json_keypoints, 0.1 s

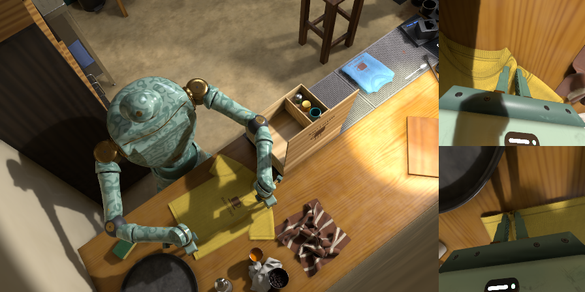R 579 -185 15, 1 1 -100, -99 12 -1, 14. L 627 203 14, 0 0 -100, 99 -13 0, 14. Base. Camera 1051 -73 1650, -43 15 -89, 58 80 -15
{"right": {"points": [577.8, -186.1, 134.6, 596.0, -187.1, 14.8, 562.1, -182.9, 14.5]}, "left": {"points": [626.6, 202.7, 134.3, 644.0, 200.6, 14.4, 610.1, 204.9, 14.3]}, "base": [0.0, 0.0, 0.000]}

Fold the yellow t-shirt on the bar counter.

{"right": {"points": [578.6, -186.1, 131.1, 593.2, -186.7, 11.2, 566.2, -183.3, 11.0]}, "left": {"points": [627.2, 202.7, 131.7, 641.0, 201.0, 11.7, 614.1, 204.5, 11.6]}, "base": [0.0, -0.1, 0.000]}
